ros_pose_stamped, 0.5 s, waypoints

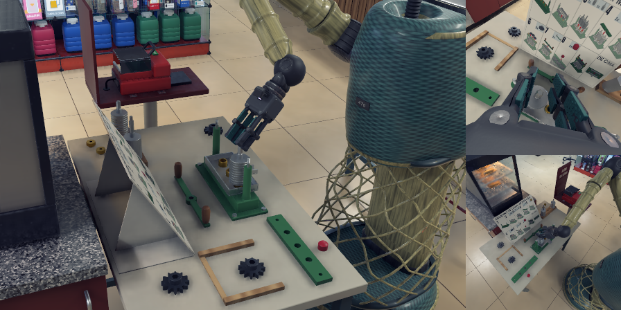R 701 39 203, 72 6 -69, 8 -100 0, 32. Base. Camera 1485 1159 969, -48 -71 -51, -84 54 4
pose: {position: {x: 0.7011, y: 0.0388, z: 0.2027}, orientation: {x: -0.920, y: -0.036, z: -0.391, w: 0.018}}
gripper: {position: 0.0319}
base: {forward: 0.0000, left: 0.0000, turn_left: 0.000}

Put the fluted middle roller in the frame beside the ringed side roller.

pose: {position: {x: 0.7259, y: -0.0086, z: 0.2378}, orientation: {x: -0.920, y: -0.023, z: -0.391, w: 0.010}}
gripper: {position: 0.0349}
